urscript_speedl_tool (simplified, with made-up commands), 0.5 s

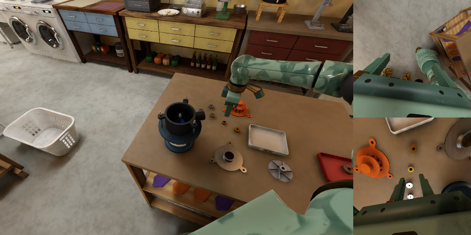R 226 481 472, 0 100 0, -38 0 -92, 36. L -508 215 91, 0 100 0, 92 0 39, 110. Base. Head -23 48. Camera 573, 0 74 67, 100 0 0

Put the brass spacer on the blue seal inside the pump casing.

right: speedl(in_tool([0.005, -0.005, 0.058, 0.01, 0.00, 0.07]), a=5)
right: rq_move(171)
left: speedl(in_tool([0.000, 0.000, 0.000, 0.00, 0.00, 0.00]), a=5)
left: rq_move(0)
set_base([0.000, 0.000, 0.000])
set_head([0.00, 0.00])
